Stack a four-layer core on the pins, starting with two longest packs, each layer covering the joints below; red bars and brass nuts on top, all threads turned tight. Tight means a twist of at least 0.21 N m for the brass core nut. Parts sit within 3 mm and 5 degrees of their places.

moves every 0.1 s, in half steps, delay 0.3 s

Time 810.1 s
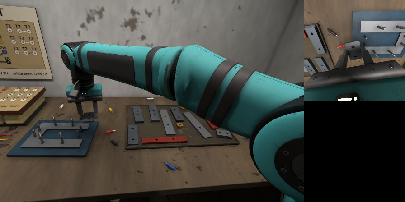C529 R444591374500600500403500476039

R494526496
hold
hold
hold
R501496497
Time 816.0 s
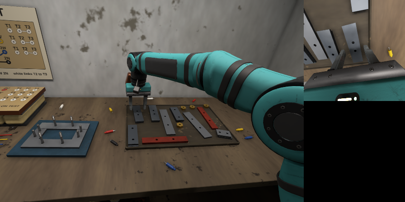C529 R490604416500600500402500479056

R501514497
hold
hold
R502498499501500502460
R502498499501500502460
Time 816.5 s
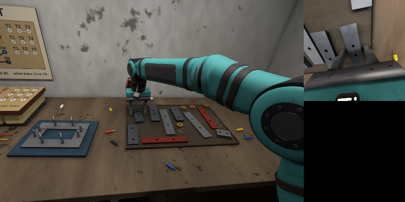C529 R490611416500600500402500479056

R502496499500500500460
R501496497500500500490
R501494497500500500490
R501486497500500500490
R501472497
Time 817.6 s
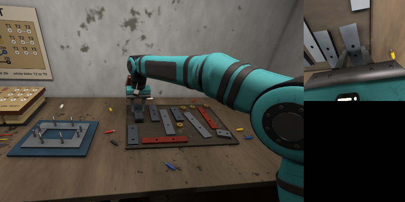C529 R490606416500600500402500479039

R377468436500506500500
R372484434500506500500
R369492433501506502500
R369494433501506502500
R369494433501506502500
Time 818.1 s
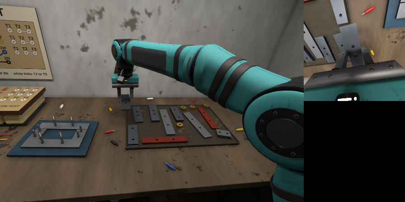C529 R473591408500600500402500482039

R369496433500506500500
R369496433498506501500
R369494433498506501500
R369494433499506503500
R371494432501506502500
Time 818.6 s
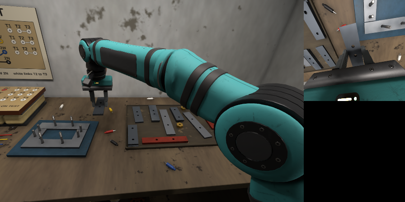C529 R448591396500600500401500486039

R371496432501506502500
R370496430500506500500
R368498431500506500500
R373504433500506500500
R392522444
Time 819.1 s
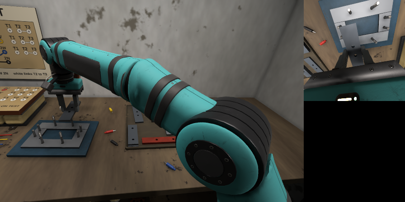C529 R422591383500600500401500490039

R416540456500504500500
R449546472
R476540486
R493522494
hold
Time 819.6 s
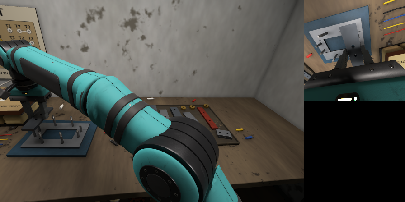C529 R399594371500600500400500493039

hold
hold
hold
hold
hold
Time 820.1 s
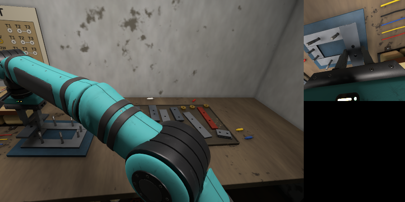C529 R396600369500600500400500494039

R503498497501500502500
R504502499
R504508499
R502516499
R499530498
R499540498
R499540498
R499534498
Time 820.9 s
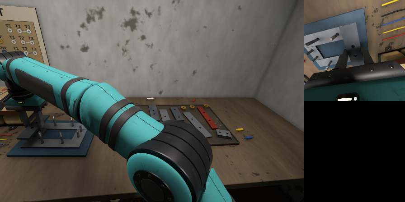C529 R396601370500600500400500494039

hold
R501508496
hold
hold
hold
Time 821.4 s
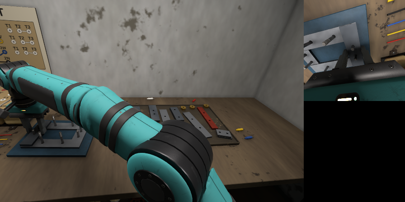C529 R396609370500600500400500494039

hold
R499500498499502503516
hold
R502498499
R504496499500500500500
R504488499
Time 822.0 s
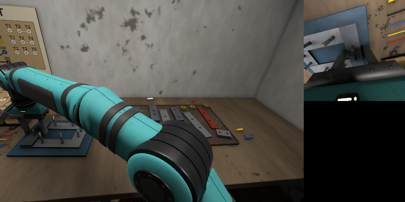C529 R395610369500600500400500494056

R501480497
R504454499
R506424500
R529408511500498500500
R564410530500496500500
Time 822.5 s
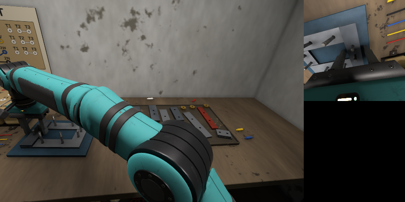C529 R395608370500600500400500495055

R602432546
R626460560500494500500
R638484563500494500500
R641498566500492500500
R643504565
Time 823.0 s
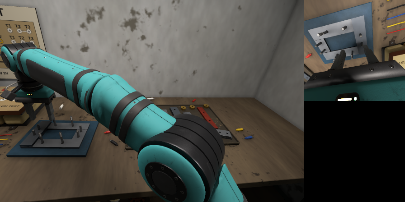C529 R405594374499600500400499493055

R644506567502494499500
R644508567502494499500
R642508567502492499500
R644506567
R641506566500492500500
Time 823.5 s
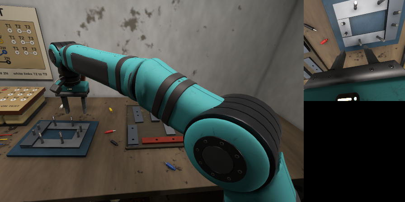C529 R432594388499600500401499489055

R643506565
R641506566501492497500
R642508567501494497500
R642512567501492497500
R633522562
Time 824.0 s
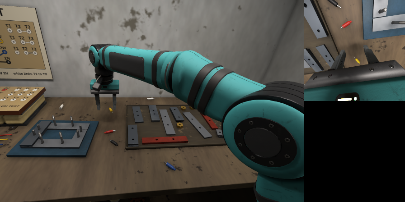C529 R459596401499600499401499484055

R620534554500494500500
R592542541
R558542526
R532530512
R511516502
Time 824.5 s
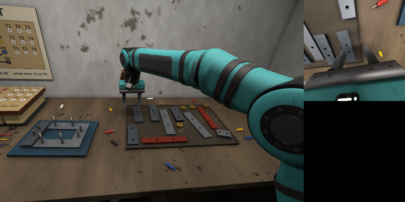C529 R485601414500600500402499480055

hold
hold
hold
hold
R501502502
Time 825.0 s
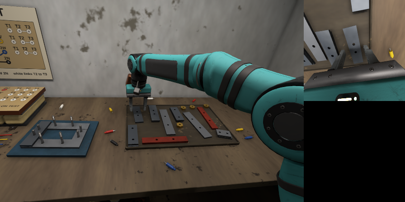C529 R490606416500600499402500479055

R502512506
R501526508
R501538508
R501538504
R501528502
R502514499
R501504497
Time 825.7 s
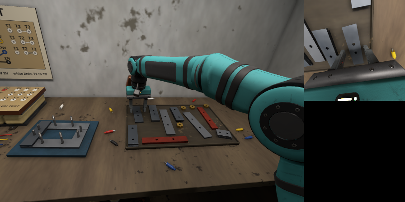C529 R490609418500600500402500479055

hold
R501498497502500499460
R501496497502498499460
R501496497500498500460
R501496497500500500490
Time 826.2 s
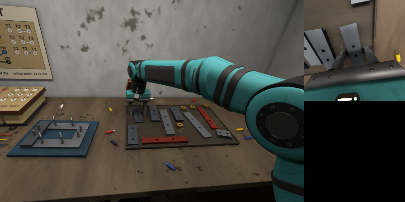C529 R490613418500600500402500479055

R501494497500500500490
R501486497500500500490
R501472497
R501442496
R495412491
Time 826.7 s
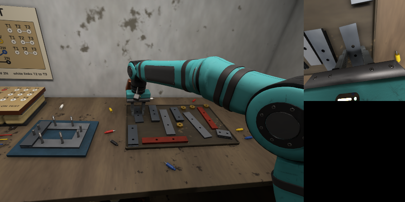C529 R490613418500600500402500479039

R477390478501502502500
R455386459500504500500
R428406437500506500500
R408432418500508500500
R396460408500510500500
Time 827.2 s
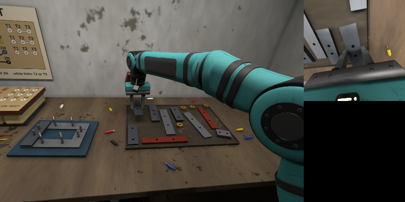C529 R488601416500600500402500479039

R390478404501510502500
R388488403501510502500
R387494401500508500500
R387496401500508500500
R387496401500510500500
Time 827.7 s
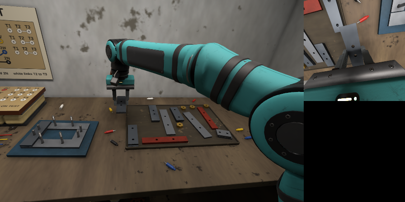C529 R470591401500600500401500485039

R388498403501510502500
R390502404501510502500
R406522417
R425540434498506501500
R455546459
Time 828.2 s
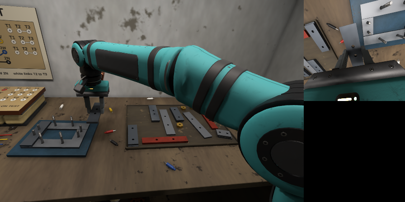C529 R448591382500600500400500491039

R479540478
R494524489
hold
hold
hold
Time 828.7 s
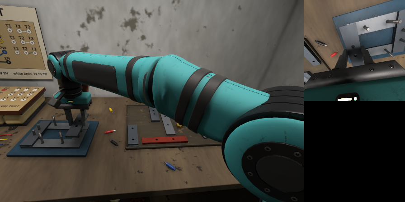C529 R436599372500600500400500494039

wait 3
R502496499502500499500
R503500501
R503508501
R502516499
R504530499
R504540499
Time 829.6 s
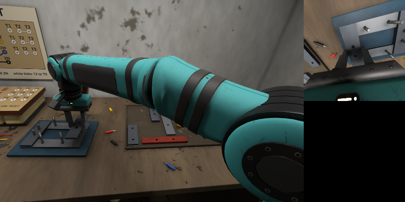C529 R436600372500600500400500494039

R504540499
R504534499
hold
hold
hold
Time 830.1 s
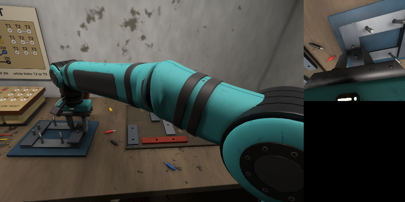C529 R436606372500600500400500494039

hold
R503498497500500500516
hold
hold
hold
R502492499
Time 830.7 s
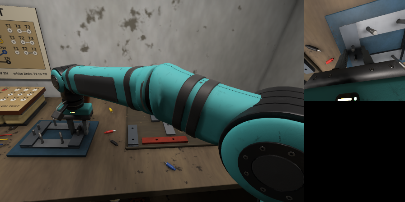C529 R436609372500600500400500494047

R502482499
R502458499
R504430499
R526412501
R563412503502498499500
R603432507500496500500
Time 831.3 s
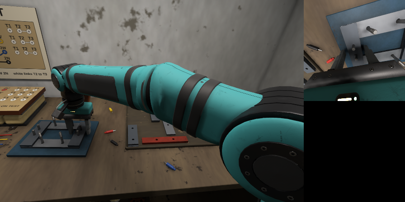C529 R436608372500600500400500494055

R629458508500494500500
R643484512500494500500
R647500512500494500500
R649510512500494500500
R651516511500492500500
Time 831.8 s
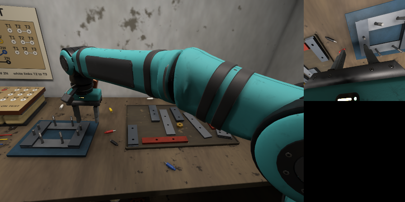C529 R448594373500600500400500493055

R640528511
R622540509500494500500
R592544507
R556542503
R530528500
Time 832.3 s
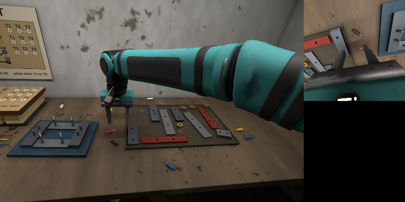C529 R476596376499600500401499488055

hold
hold
hold
R502498499
hold
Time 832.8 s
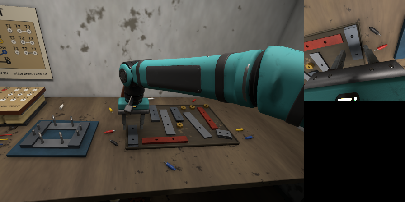C529 R488603377499600500401499487055

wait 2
R501504497
R501512497
R499526498
R497538499
R497536499
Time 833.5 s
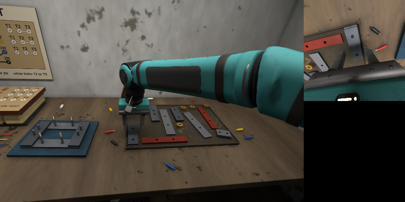C529 R488604377500600500401500487055

R499528498
R501514497
R501504497502498499500
hold
R501498497502500499460
